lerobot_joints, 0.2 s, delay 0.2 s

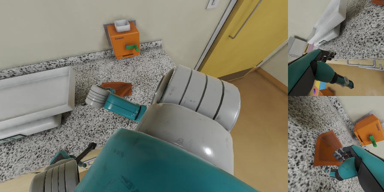R joints 6 12 -7 111 -20 -96 58, 318 -222 59, 1 0 -100, 57 -82 0, 30, tips 10 11 82, 14 51 83, 3 51 83, -8 51 80, -19 53 72. L joints 10 11 -49 131 -15 -103 44, 254 19 100, 0 0 -100, -100 0 0, 63, tips 10 8 81, 14 -69 82, 3 -70 83, -8 -70 80, -19 -69 68. Torso joints 499. Camera 55 -64 478, 24 -49 -84, -90 -44 0
{"right_j1.pos": 6.4, "right_j2.pos": 12.3, "right_j3.pos": -6.7, "right_j4.pos": 111.3, "right_j5.pos": -19.9, "right_j6.pos": -95.7, "right_j7.pos": 58.2, "right_grip.pos": 48, "right_thumb_x.pos": 9.7, "right_thumb_y.pos": 10.8, "right_thumb_z.pos": 81.7, "right_index_x.pos": 13.8, "right_index_y.pos": 50.8, "right_index_z.pos": 82.7, "right_middle_x.pos": 2.7, "right_middle_y.pos": 51.3, "right_middle_z.pos": 82.6, "right_ring_x.pos": -8.4, "right_ring_y.pos": 51.3, "right_ring_z.pos": 80.3, "right_little_x.pos": -18.5, "right_little_y.pos": 52.6, "right_little_z.pos": 72.0, "left_j1.pos": 10.0, "left_j2.pos": 11.5, "left_j3.pos": -48.6, "left_j4.pos": 131.4, "left_j5.pos": -14.8, "left_j6.pos": -103.2, "left_j7.pos": 44.5, "left_grip.pos": 100, "left_thumb_x.pos": 9.9, "left_thumb_y.pos": 7.6, "left_thumb_z.pos": 81.3, "left_index_x.pos": 13.9, "left_index_y.pos": -69.4, "left_index_z.pos": 82.1, "left_middle_x.pos": 2.7, "left_middle_y.pos": -69.7, "left_middle_z.pos": 82.7, "left_ring_x.pos": -8.3, "left_ring_y.pos": -70.3, "left_ring_z.pos": 80.2, "left_little_x.pos": -18.6, "left_little_y.pos": -68.6, "left_little_z.pos": 67.6, "t1.pos": 499.5}

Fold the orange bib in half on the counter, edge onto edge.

{"right_j1.pos": 7.2, "right_j2.pos": 12.2, "right_j3.pos": -10.8, "right_j4.pos": 100.9, "right_j5.pos": -23.6, "right_j6.pos": -89.1, "right_j7.pos": 67.4, "right_grip.pos": 76, "right_thumb_x.pos": 9.7, "right_thumb_y.pos": 1.8, "right_thumb_z.pos": 81.7, "right_index_x.pos": 13.8, "right_index_y.pos": 59.8, "right_index_z.pos": 82.7, "right_middle_x.pos": 2.7, "right_middle_y.pos": 60.3, "right_middle_z.pos": 82.6, "right_ring_x.pos": -8.4, "right_ring_y.pos": 60.3, "right_ring_z.pos": 80.3, "right_little_x.pos": -18.5, "right_little_y.pos": 61.6, "right_little_z.pos": 71.0, "left_j1.pos": 10.0, "left_j2.pos": 11.5, "left_j3.pos": -48.6, "left_j4.pos": 131.3, "left_j5.pos": -14.8, "left_j6.pos": -103.2, "left_j7.pos": 44.5, "left_grip.pos": 100, "left_thumb_x.pos": 9.9, "left_thumb_y.pos": 7.6, "left_thumb_z.pos": 81.3, "left_index_x.pos": 13.9, "left_index_y.pos": -69.4, "left_index_z.pos": 82.1, "left_middle_x.pos": 2.7, "left_middle_y.pos": -69.7, "left_middle_z.pos": 82.7, "left_ring_x.pos": -8.3, "left_ring_y.pos": -70.3, "left_ring_z.pos": 80.2, "left_little_x.pos": -18.6, "left_little_y.pos": -68.6, "left_little_z.pos": 67.6, "t1.pos": 499.6}
